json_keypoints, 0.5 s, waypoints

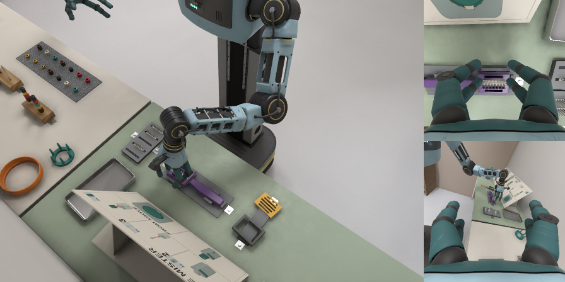R 340 -314 1146, 21 97 -15, 89 -12 43, 112, tips 19 -66 131, 19 66 131, -19 66 131, -19 -66 131. L 555 204 916, 22 0 -97, 0 -100 0, 43, tips 19 30 131, 19 -29 131, -19 -30 131, -19 30 131. Base. Camera 891 668 1920, -42 -37 -83, -63 78 -3
{"right": {"points": [315.3, -429.7, 1163.7, 281.3, -305.5, 1117.1, 398.9, -321.8, 1174.1], "thumb": [18.6, -65.8, 131.2], "index": [18.6, 65.7, 131.2], "middle": [-18.6, 65.7, 131.2], "ring": [-18.6, -65.7, 131.2]}, "left": {"points": [527.9, 204.6, 1032.9, 554.6, 172.8, 916.1, 554.8, 235.5, 915.9], "thumb": [18.6, 29.6, 130.7], "index": [18.6, -29.4, 131.1], "middle": [-18.6, -29.8, 131.0], "ring": [-18.6, 30.2, 130.8]}, "base": [0.0, 0.0, 0.000]}

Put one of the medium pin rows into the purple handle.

{"right": {"points": [315.4, -429.0, 1163.9, 281.4, -304.9, 1117.1, 399.0, -321.1, 1174.2]}, "left": {"points": [525.7, 212.6, 1026.8, 551.9, 173.5, 912.1, 552.0, 235.4, 907.8], "thumb": [18.6, 29.8, 130.7], "index": [18.6, -28.8, 131.1], "middle": [-18.6, -30.2, 130.9], "ring": [-18.6, 30.6, 130.5]}, "base": [-0.3, 0.4, 0.000]}
